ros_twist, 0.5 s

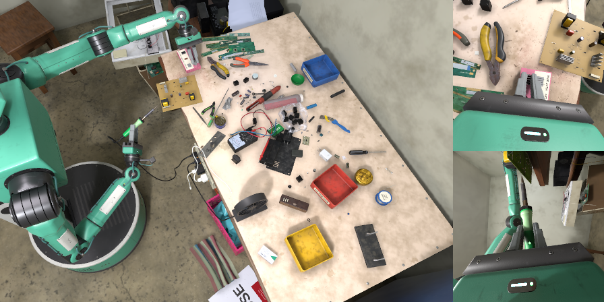R 413 99 685, 42 84 34, 26 24 -93, 21. L 783 264 776, 0 -57 -82, -100 2 -1, 10. Base. Camera 462 -754 1997, 19 39 -90, 91 -42 1

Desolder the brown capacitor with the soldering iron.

right_twist: {linear: {x: 0.000, y: 0.000, z: 0.000}, angular: {x: 0.00, y: 0.00, z: 0.00}}
right_gripper: {position: 0.000}
left_twist: {linear: {x: 0.000, y: 0.003, z: 0.010}, angular: {x: 0.01, y: 0.01, z: 0.00}}
left_gripper: {position: 0.025}
cmd_vel: {linear: {x: 0.000, y: 0.000}, angular: {z: 0.000}}
